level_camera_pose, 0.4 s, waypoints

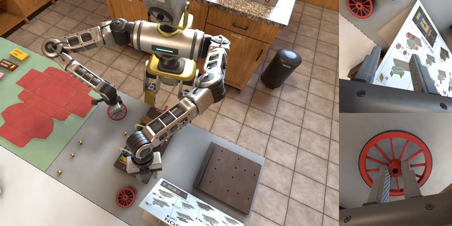R -276 926 516, -4 99 9, -45 -10 88, 20. L -64 716 122, 5 97 -26, 99 0 17, 46. Base. Camera 953, 2 88 48, 100 -2 0
R431731379496599509455490588020 L484679280505597474599500517046 B500500500

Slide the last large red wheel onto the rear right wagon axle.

R430728371500593536498464593011
